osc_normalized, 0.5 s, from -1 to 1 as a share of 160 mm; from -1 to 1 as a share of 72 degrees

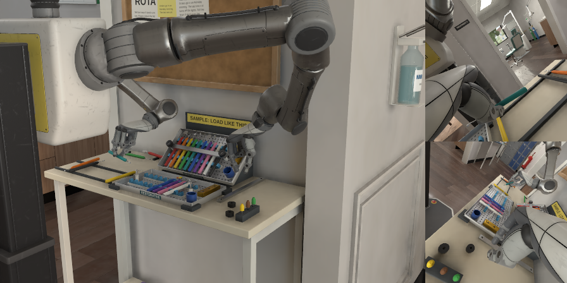R 474 -272 116, 0 0 -100, 0 100 0, 6, tips 16 33 134, 18 62 135, 7 48 68, -11 46 60. L 449 223 86, -42 14 -90, 87 -22 -44, 0, tips 17 -38 134, 17 -61 135, 7 -48 68, -11 -46 60. Camera -645 -1021 545, 77 59 -25, 60 -80 -1

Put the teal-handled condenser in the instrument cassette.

[0.000, -0.001, 0.000, 0.000, 0.000, 0.000, 0.90, 0.000, 0.000, 0.000, 0.000, 0.000, 0.000, 0.000, 0.000, 0.000, 0.000, 0.000, 0.000, -0.031, -0.525, -0.001, -0.004, -0.004, 0.660, 0.99, 0.000, 0.000, 0.000, 0.000, 0.000, 0.000, 0.000, 0.000, 0.000, 0.000, 0.000, 0.000]
